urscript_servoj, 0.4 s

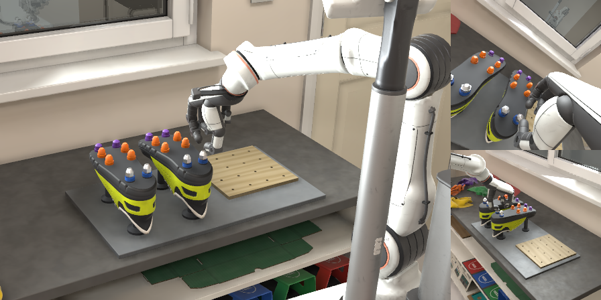R joints -19 -7 117 -29 38 20, 576 158 198, 4 1 -100, 100 3 4, 15, tips 25 41 154, 25 92 157, 9 62 103, -14 57 87, -31 56 82. Torso joints 395. Base. Camera -889 861 981, 80 -41 -44, -44 -89 4
servoj([-0.3322, -0.1192, 2.0480, -0.5100, 0.6668, 0.3555])
rq_move(227)
set_thumb([0.025, 0.041, 0.154])
set_index([0.025, 0.092, 0.157])
set_middle([0.009, 0.062, 0.103])
set_ring([-0.014, 0.057, 0.087])
set_little([-0.031, 0.056, 0.082])
set_torso([0.395])
set_base([0.000, 0.000, 0.0000])

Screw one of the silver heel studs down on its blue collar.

servoj([-0.3386, -0.1530, 2.0059, -0.5047, 0.7562, 0.2970])
set_index([0.025, 0.092, 0.156])
set_middle([0.009, 0.062, 0.105])
set_ring([-0.014, 0.057, 0.092])
set_little([-0.030, 0.056, 0.085])
